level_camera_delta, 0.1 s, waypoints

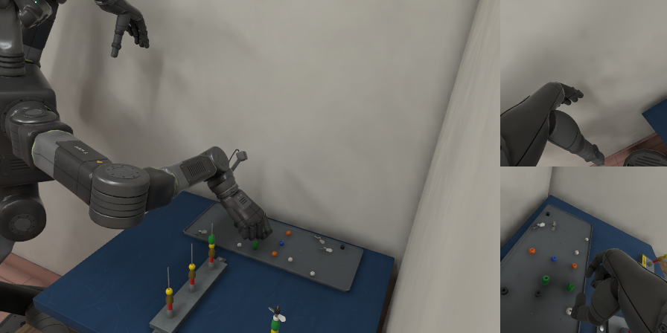R 43 637 855, 10 98 14, 81 0 -59, 17, tips 17 24 106, 17 69 108, 6 43 74, -10 40 66, -21 39 60. L -301 225 1085, -5 99 9, -44 6 -90, 96, tips 15 12 123, 21 -106 124, 4 -106 125, -13 -107 122, -28 -104 102. Base. Camera 693, 3 45 89, 100 -6 0

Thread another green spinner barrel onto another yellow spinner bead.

R507513508500504500499t500500500i501500500m500500500r500500500l500500500 L500500500500500500500 B500500500
